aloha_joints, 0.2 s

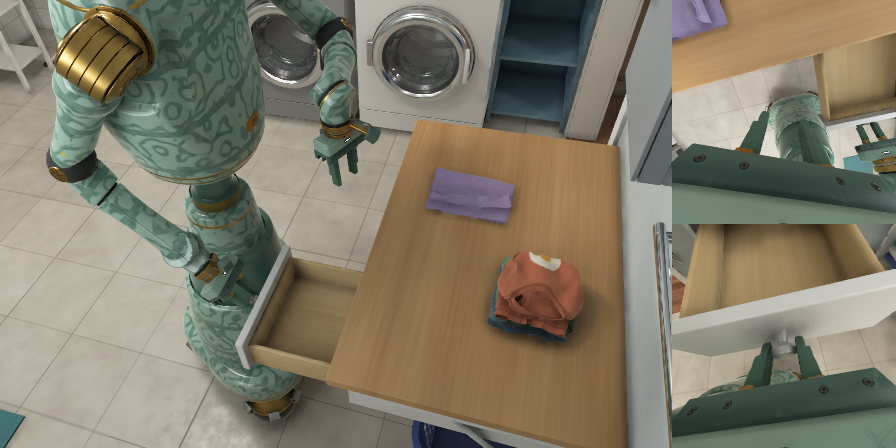R joints -39 -4 1 86 138 0 38, 176 -221 718, 70 -1 -72, 0 -100 0, 31. L joints 43 14 -73 104 83 -124 92, 339 14 942, 7 -1 -100, -47 -88 -2, 41. Torso joints 464. Base. Camera 636 -879 1790, -24 64 -73, 96 28 -6
[0.749, 0.248, -1.272, 1.817, 1.448, -2.164, 1.600, 0.38, -0.685, -0.071, 0.012, 1.501, 2.401, -0.002, 0.669, 0.28, 0.464, 0.000, 0.000, 0.000]

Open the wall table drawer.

[0.749, 0.249, -1.273, 1.818, 1.448, -2.164, 1.602, 0.38, -0.704, -0.084, 0.026, 1.508, 2.399, -0.024, 0.670, 0.19, 0.464, 0.000, 0.000, 0.000]
